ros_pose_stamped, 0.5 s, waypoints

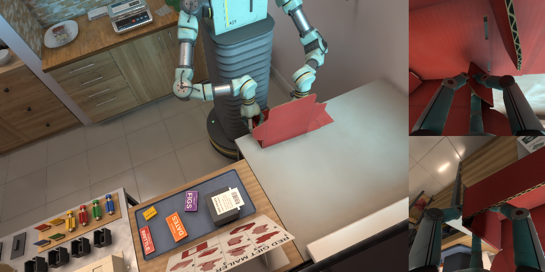R 473 -112 817, 29 1 -96, 82 51 25, 36, tips 0 -25 145, 28 16 147, -19 10 145. L 548 91 820, 31 -12 -94, -30 93 -22, 0, tips 0 5 143, 4 -7 146, -5 -6 145. Base. Camera 1108 -426 1802, -57 6 -82, 32 93 -16
right_pose: {position: {x: 0.4733, y: -0.1122, z: 0.8175}, orientation: {x: 0.487, y: 0.861, z: 0.076, w: 0.127}}
right_gripper: {position: 0.0362}
right_thumb: {thumb_x: 0.0000, thumb_y: -0.0245, thumb_z: 0.1448}
right_index: {index_x: 0.0279, index_y: 0.0160, index_z: 0.1466}
right_middle: {middle_x: -0.0191, middle_y: 0.0099, middle_z: 0.1448}
left_pose: {position: {x: 0.5476, y: 0.0912, z: 0.8203}, orientation: {x: -0.168, y: 0.972, z: -0.086, w: 0.143}}
left_gripper: {position: 0.0000}
left_thumb: {thumb_x: 0.0000, thumb_y: 0.0055, thumb_z: 0.1427}
left_index: {index_x: 0.0042, index_y: -0.0074, index_z: 0.1459}
left_middle: {middle_x: -0.0049, middle_y: -0.0058, middle_z: 0.1453}
base: {forward: 0.0000, left: 0.0000, turn_left: 0.000}

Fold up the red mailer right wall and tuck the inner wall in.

right_pose: {position: {x: 0.4745, y: -0.1102, z: 0.8194}, orientation: {x: 0.488, y: 0.860, z: 0.075, w: 0.127}}
right_gripper: {position: 0.0516}
right_thumb: {thumb_x: 0.0000, thumb_y: -0.0327, thumb_z: 0.1467}
right_index: {index_x: 0.0277, index_y: 0.0166, index_z: 0.1467}
right_middle: {middle_x: -0.0308, middle_y: 0.0181, middle_z: 0.1473}
left_pose: {position: {x: 0.5461, y: 0.0920, z: 0.8034}, orientation: {x: -0.167, y: 0.973, z: -0.082, w: 0.134}}
left_gripper: {position: 0.0319}
left_thumb: {thumb_x: 0.0000, thumb_y: -0.0157, thumb_z: 0.1286}
left_index: {index_x: -0.0243, index_y: 0.0139, index_z: 0.1177}
left_middle: {middle_x: 0.0245, middle_y: 0.0142, middle_z: 0.1178}
base: {forward: -0.0007, left: 0.0003, turn_left: 0.000}
